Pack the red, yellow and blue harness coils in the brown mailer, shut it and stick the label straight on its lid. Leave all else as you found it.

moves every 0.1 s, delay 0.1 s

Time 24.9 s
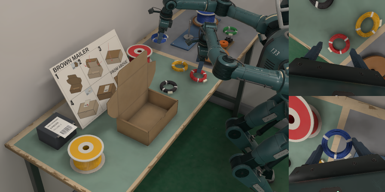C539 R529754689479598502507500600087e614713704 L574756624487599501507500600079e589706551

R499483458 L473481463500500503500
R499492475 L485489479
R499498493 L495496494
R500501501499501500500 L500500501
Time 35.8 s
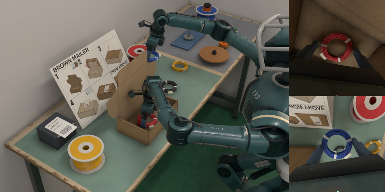C539 R515738618480598507533500594087e597705625 L510776545490599503533500594109e538718472

R537505488e526503527 L501486499
R544506483e530502527 L502472499
R543508474e524504520 L503460498
R538510467e516504512 L503453496500500500486
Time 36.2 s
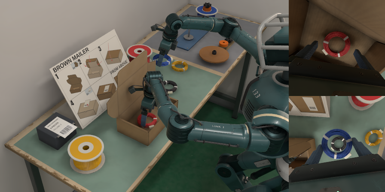C539 R531741611480598507533500594087e608706636 L511768545490599503533500594109e538714472

R527509459 L501449491501501501500
R516508453 L498452484502502504500
R501507450 L492463471504504508500
R487505452 L487476460506506510500
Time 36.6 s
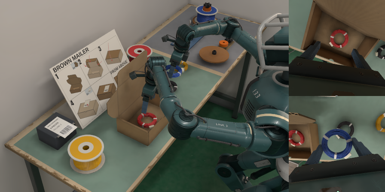C539 R541745593480598507533500594087e610707637 L511747540486599506535499594095e539705467

R477503453 L484482454508507512500
R473501455e467494464 L484485453508508513500
R471501456e469494461 L484486453507508513500
R471500456e472495459 L484486453507508513500
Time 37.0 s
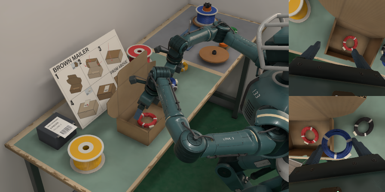C539 R531746573481598507533500594087e595706624 L504739519469593520546496589095e543705443

R471501457 L484485454508507513500
R472502458 L486486457507507512500
R472509460 L488489465505506509500
R474518464 L491492474504504507500
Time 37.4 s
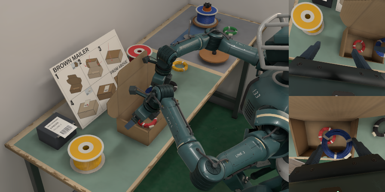C539 R518747553481598507533500594087e583705605 L497733500456583534556497583095e553710420

R480532478 L495496487
R488542493e495520491 L499499497
R493543502e497518499
R496534503 Le501498499
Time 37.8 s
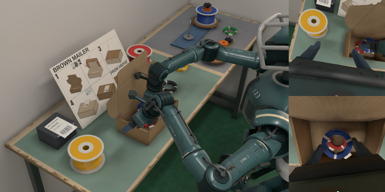C539 R511762546481598507533500594087e578711592 L496731495453580537559497581095e558712414

R498526501
R500520501500500500522
R500511500 L500500500
hold
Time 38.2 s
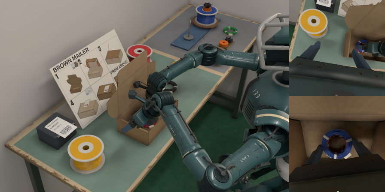C539 R510773546481598507533500594092e578717592 L496731495453580537558497581095e558712414

hold
hold
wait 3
R500498500
R501487500
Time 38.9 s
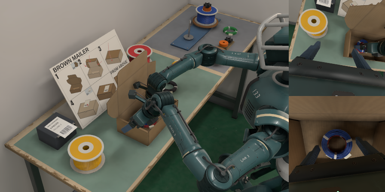C539 R510773546481598507533500594109e578717592 L496731495453580537558497581095e558712414

R503473499
R504460498
R506453499
R511456511
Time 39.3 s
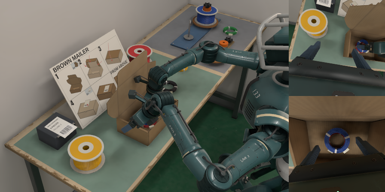C539 R511762546480598507533500594109e578712592 L496731495453580537558497581095e558712414

R518466524500500499500
R523483537e516491541
R526497543500500499500e520497547
R527504546499500498500e523502547
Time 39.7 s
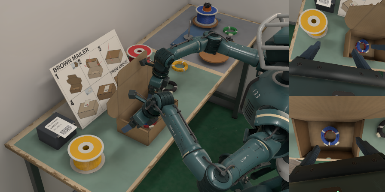C539 R518748555481598507533500594109e582706603 L496731495453580537558497581095e558712414

R527505546
R526505547500500498500
R525505548500500498500
R524506548
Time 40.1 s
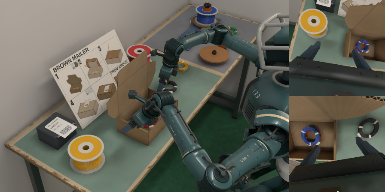C539 R530749575483598506533500594109e594707623 L496731495453580537558497581095e558712414

R522506548e535505533
R520506548
R519506549
R518507550
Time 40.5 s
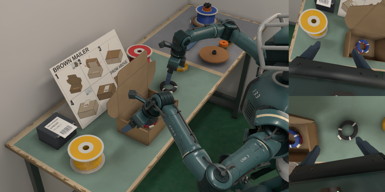C539 R540751597483598505533500594109e609710638 L496731495453580537558497581095e558712414

R517507550
R516508550
R515508550e531505513
R515508551e531502511
